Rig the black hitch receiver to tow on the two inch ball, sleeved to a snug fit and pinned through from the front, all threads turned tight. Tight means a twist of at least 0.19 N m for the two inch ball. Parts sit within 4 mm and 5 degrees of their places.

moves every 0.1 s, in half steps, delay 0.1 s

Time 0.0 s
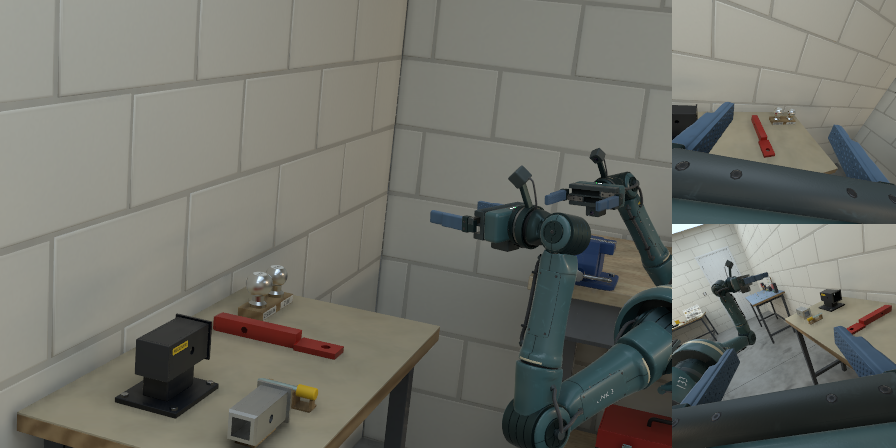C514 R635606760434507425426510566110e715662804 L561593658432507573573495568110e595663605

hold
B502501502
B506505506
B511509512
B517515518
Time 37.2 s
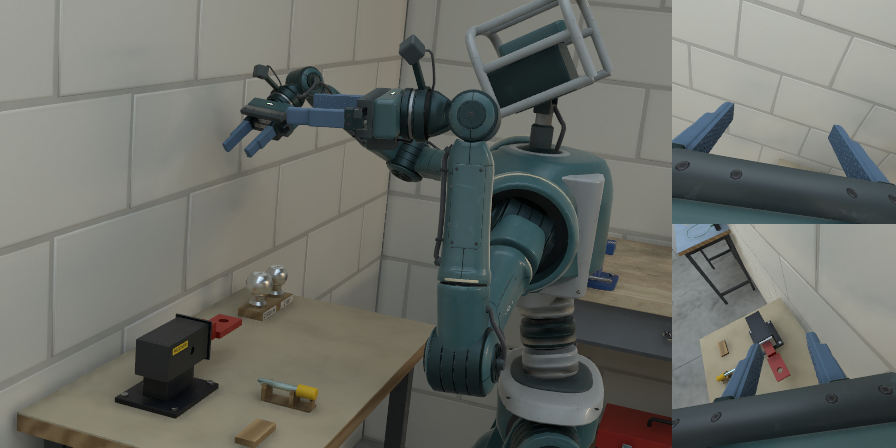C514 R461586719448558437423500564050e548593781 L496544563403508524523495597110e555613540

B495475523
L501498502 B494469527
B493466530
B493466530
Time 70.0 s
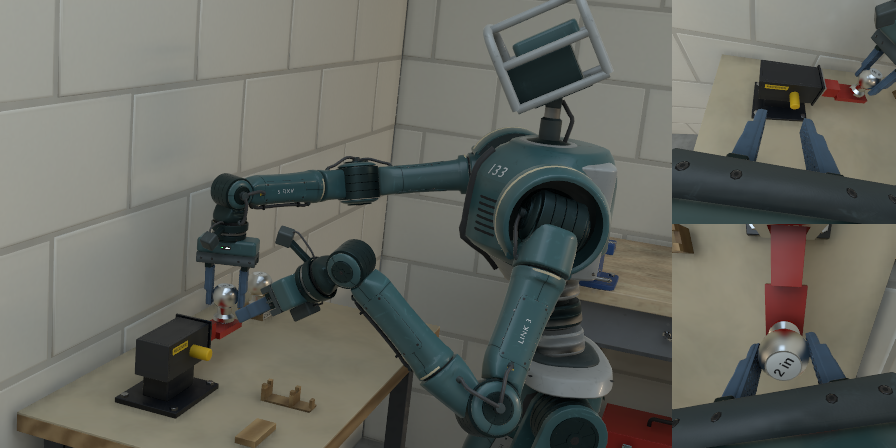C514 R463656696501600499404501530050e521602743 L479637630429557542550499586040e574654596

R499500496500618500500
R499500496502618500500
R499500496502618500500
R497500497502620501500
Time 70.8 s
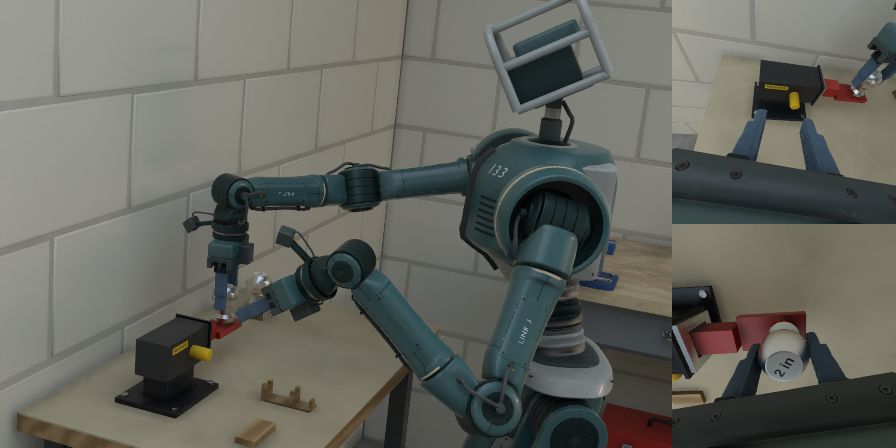C514 R463656695500600498539502592050e522605743 L479637630429557542550499586040e574654595

R500500498501620498500
R500500498501618498500e501512487
R500500498501618498500
R500500498501620498500
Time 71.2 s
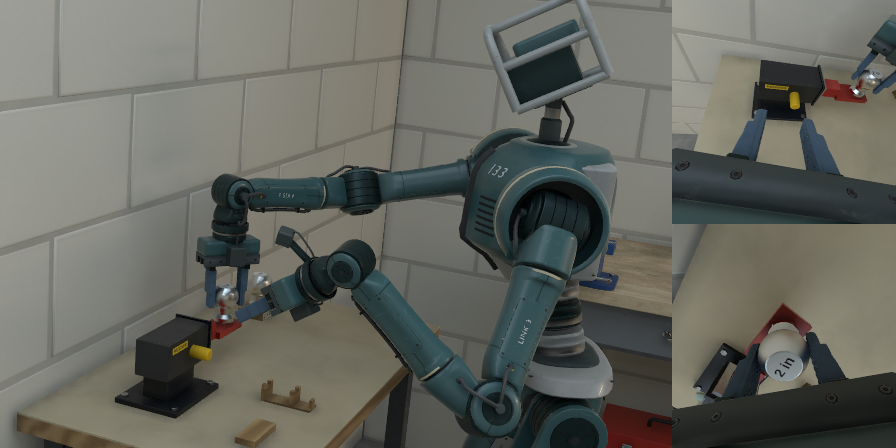C514 R463657695500600498594501533050e522607742 L479637630429557542550499586040e574654595

R500500498501612498500
R500500498500572500500
R501500498500528500500
R501500498500506500500
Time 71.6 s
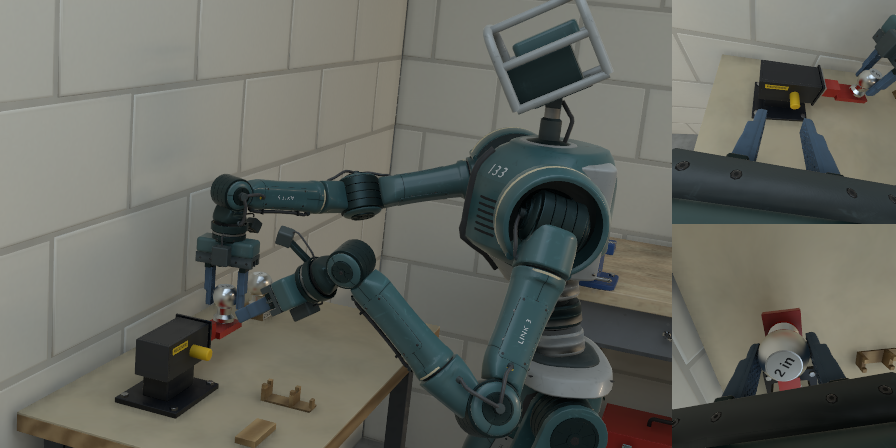C514 R463657695500600499596499471050e522608741 L479637630429557542550499586040e574654595

hold
R500500498500492500510
R500500498500454500508
R500500500500412502500
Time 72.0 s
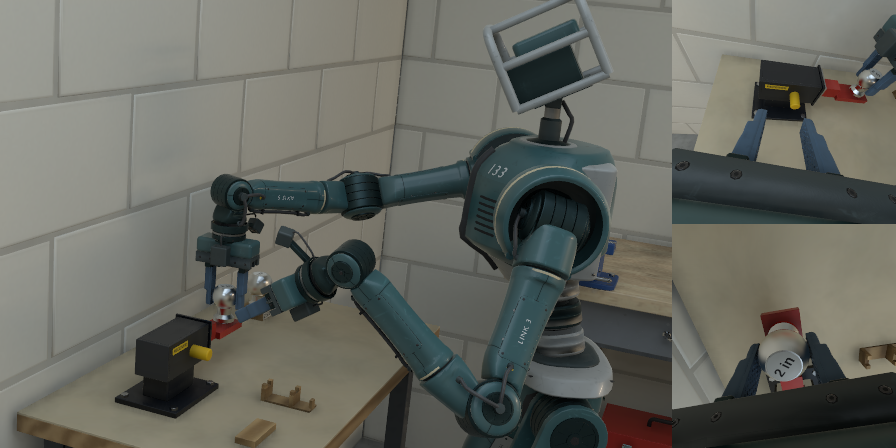C514 R463657695500600499597499476057e522608741 L479637630429557542550499586040e574654595

R500500500499388502500
R500500502499384502500
R500498500500384502500
R500500500500384502500
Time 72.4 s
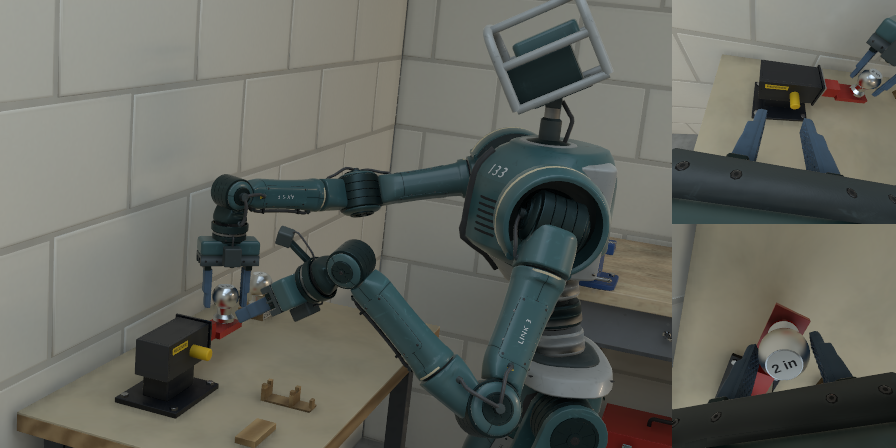C514 R463657695500600499586501551058e522606742 L479637630429557542550499586040e574654595

R500500500500384500500
R499500502500384500500
R498498500499384502500
R500500500499382502500
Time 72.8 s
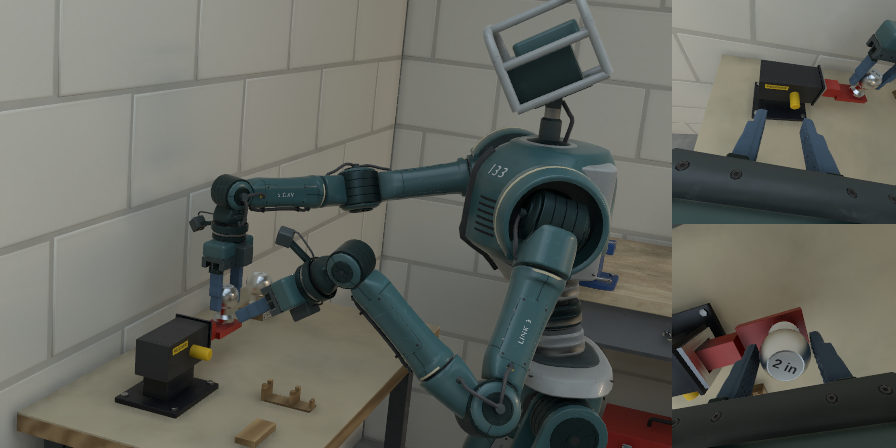C514 R463657695500600499521501598058e521604743 L479637630429557542550499586040e574654595

R500500500500382502500
R500500500500384500500
R500500500500384500500
R500500500498384500500e500502500
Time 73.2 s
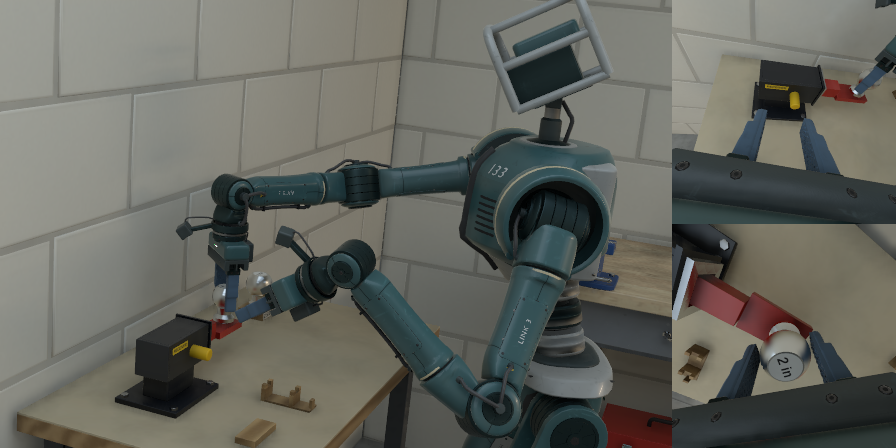C514 R463657695500600499441501581058e521603743 L479637630429557542550499586040e574654595

R500500500499382502500
R500500500500384502500
R500498500500384502500
R500500500500384500500
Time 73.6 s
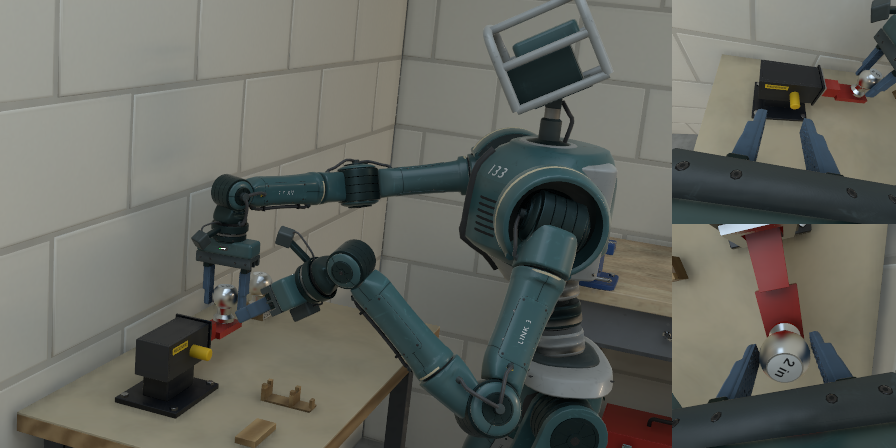C514 R463657695500600499401500511058e521602743 L479637630429557542550499586040e574654595

R500500500498382500500
R500500498499382502500
R500500500500384502500
R500500500500384502500
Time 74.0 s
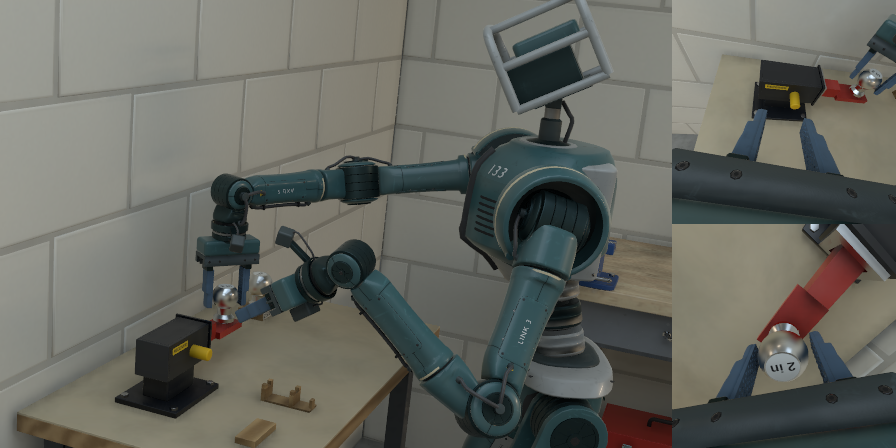C514 R463657695500600498426499433058e521601744 L479637630429557542550499586040e574654595

R500500500500384500500
R500500500500398500488
R500500500500476500500
R500500500500560500500
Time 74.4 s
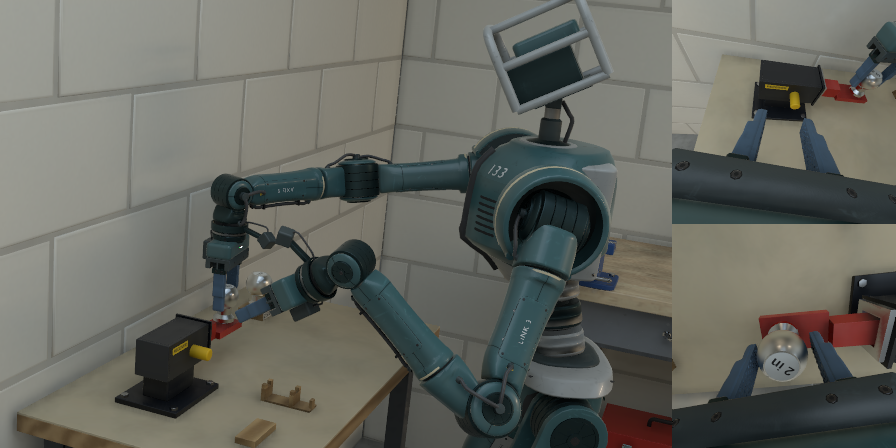C514 R463657695500600499489499401052e521600744 L479637630429557542550499586040e574654595

R499500496500608498500
R499500496500616498500
R500500498500618500500e500510498
R500500498500618500500
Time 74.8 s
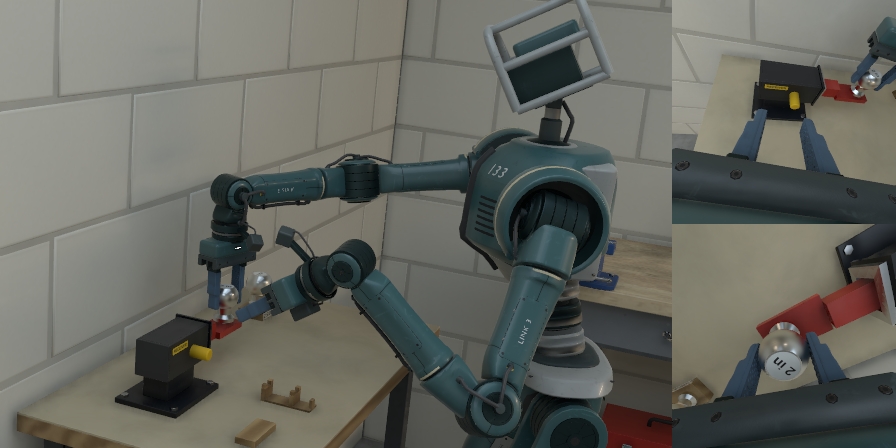C514 R463657696500600499426500433050e521601744 L479637630429557542550499586040e574654595

R499500496500618498500
R499500496500618498500
R499500496500618500500
R499500496502618500500
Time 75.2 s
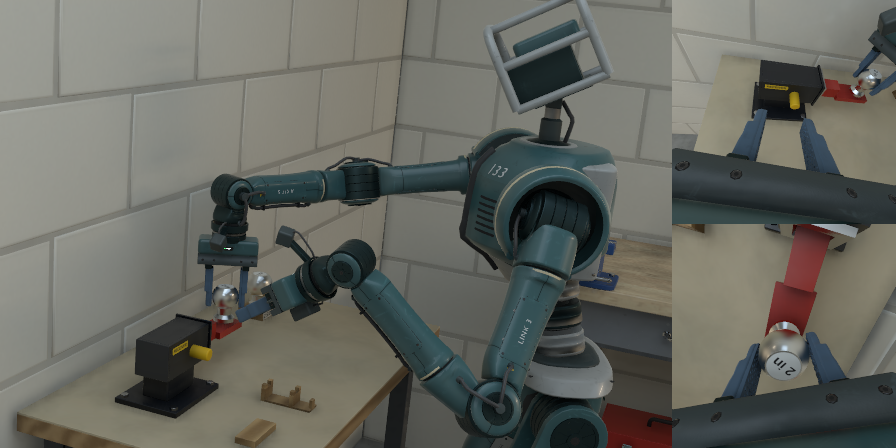C514 R463657696501600499400501510050e521602743 L479637630429557542550499586040e574654595

R499500496500618500500
R499500496500618500500
R499500496500618500500
R499500496502618500500e503512495
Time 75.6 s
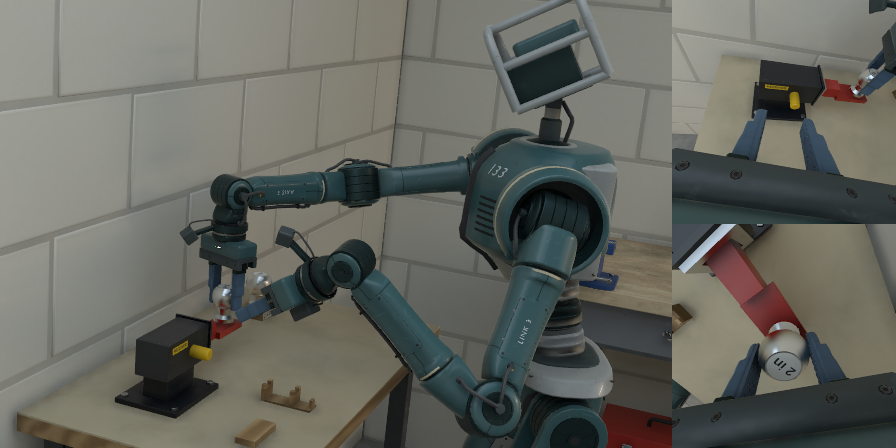C514 R463657696501600498441502580050e521603743 L479637630429557542550499586040e574654595

R500500498502618500500
R500500498502618500500
R500500498504616499500
R500500498504618499500
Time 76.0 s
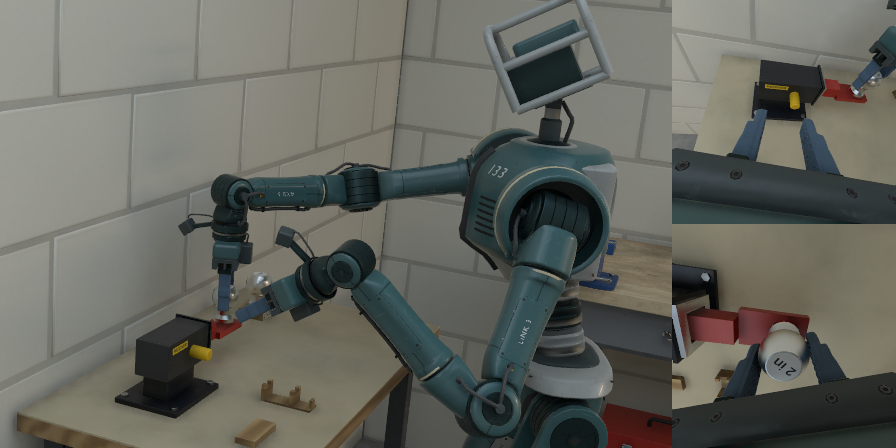C514 R463657695500600498520502598050e522605743 L479637630429557542550499586040e574654595

R500502498501618498500
R500502498501618498500
R500502498501618498500
R500500498501618498500
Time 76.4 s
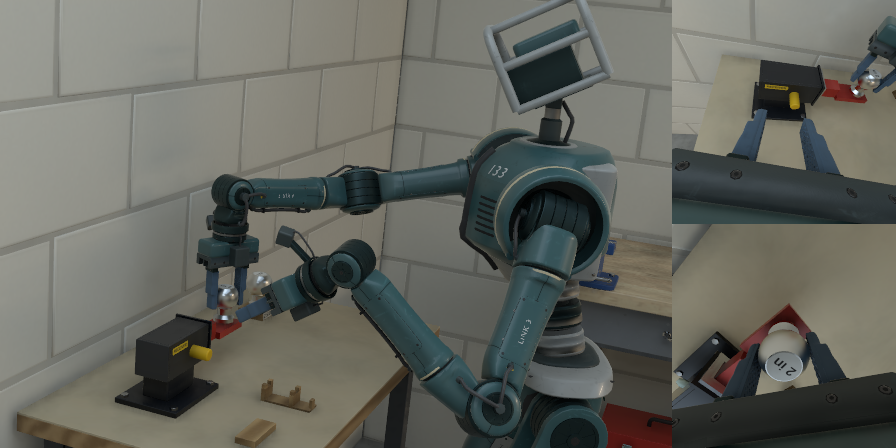C514 R463657695500600498586501551050e522606742 L479637630429557542550499586040e574654595

R500500498501618498500
R501500498500610498500e502514489
R501500498500572498500
hold
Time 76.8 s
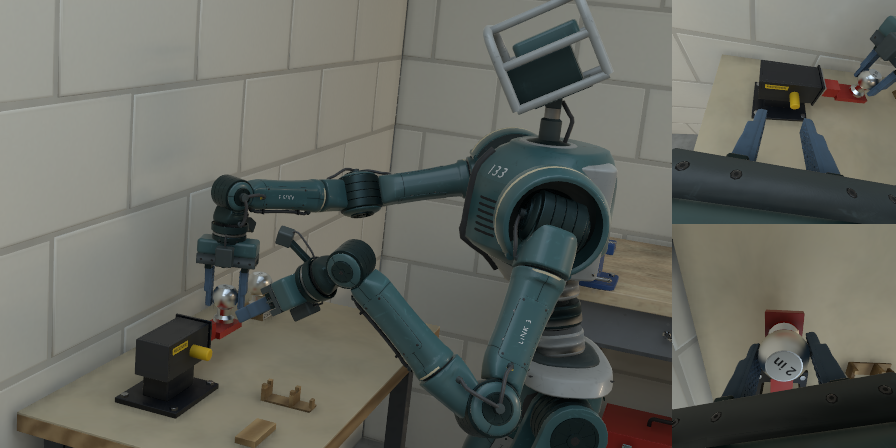C514 R463657695500600499597500476050e522608741 L479637630429557542550499586040e574654595

hold
hold
R500500498500454500510
R500500498498408500508
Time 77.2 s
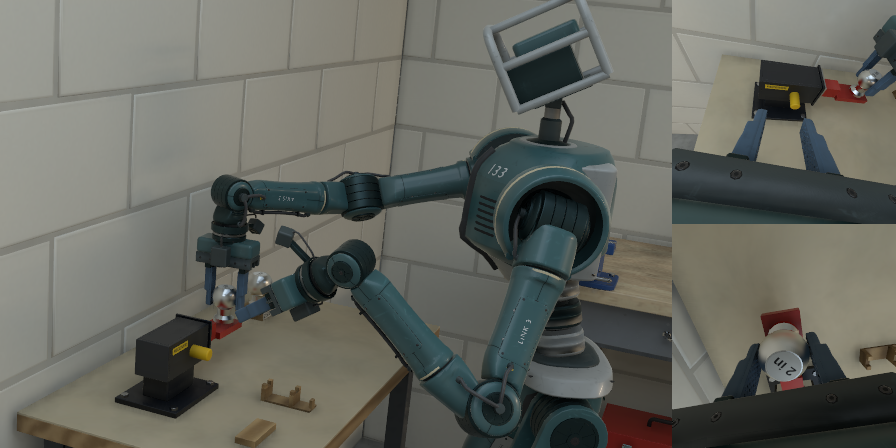C514 R463657695500600499596500473050e522608741 L479637630429557542550499586040e574654595

R500500498498386500500
R500500500500384502500
R500500500500384502500
R500498500500384502500
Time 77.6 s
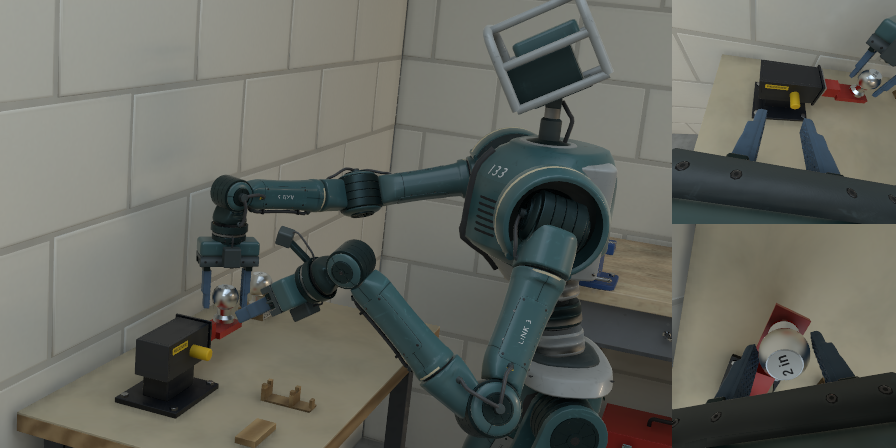C514 R463657695500600499586501551060e522606742 L479637630429557542550499586040e574654595

R500500500498384500500
R500500502498382500500
R499500502500382500500
R498498500500384502500
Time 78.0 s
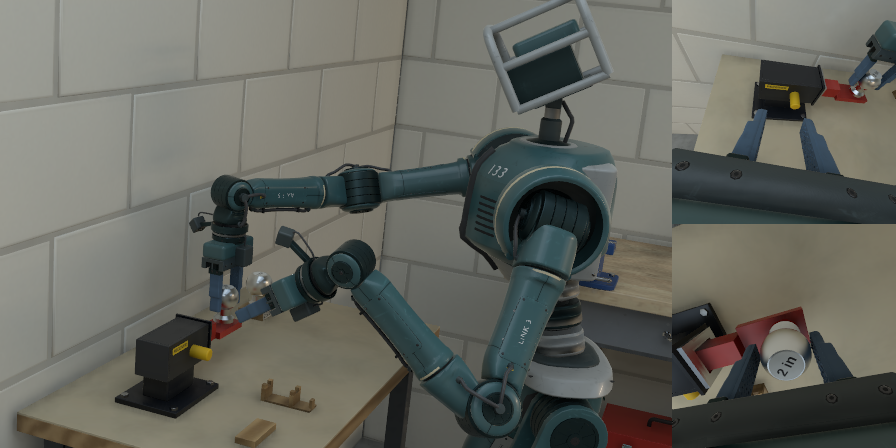C514 R463657695500600499520501598058e522604742 L479637630429557542550499586040e574654595

R500500498499384502500
R500500500499384502500
R500500502500384502500
R500500500500382500500
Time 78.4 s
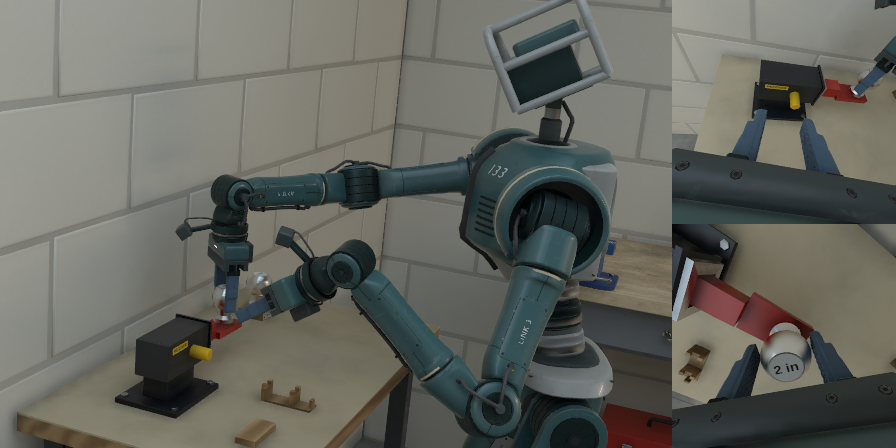C514 R462657695500600499441501581058e521603743 L479637630429557542550499586040e574654595

R500500500500382500500
R500500498499384502500
R500500500499384502500
R500500500500384500500
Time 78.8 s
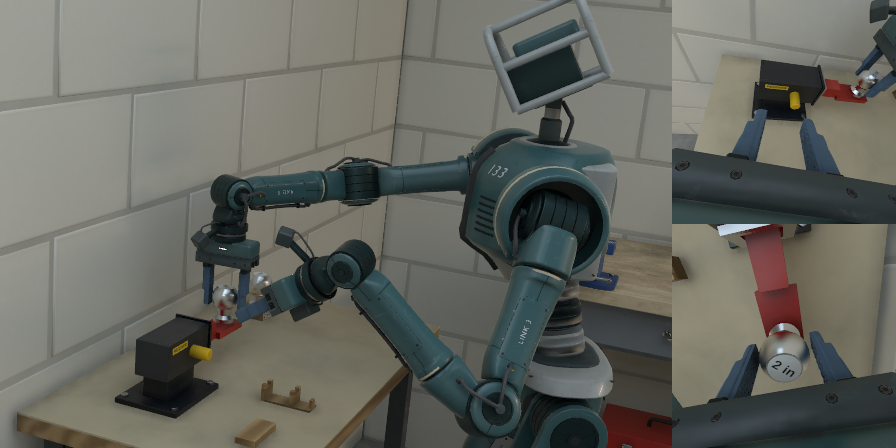C514 R463657695500600499401500511058e521602744 L479637630429557542550499586040e574654595

R500500500500384500500e501502498
R500500500500382502500
R500500500499382502500
R500498500498384500500
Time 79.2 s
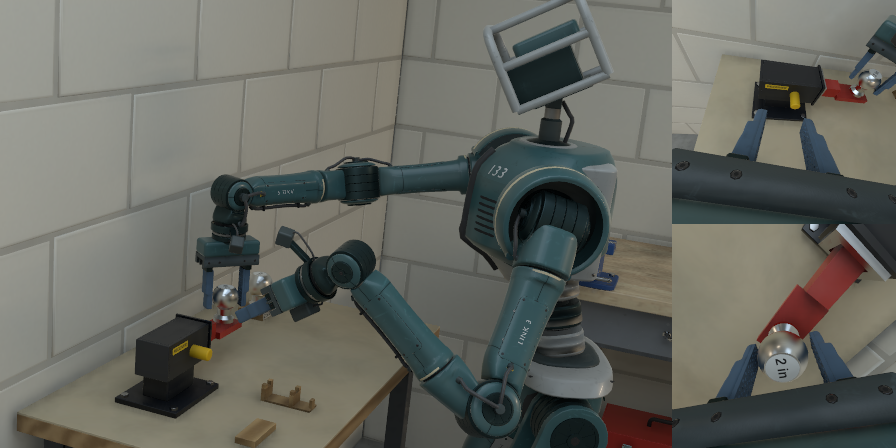C514 R463657695500600499425499433058e521601744 L479637630429557542550499586040e574654595

R500500500500384500500
R500500500500398502487
R500500498500476500500
R500500500500560500500
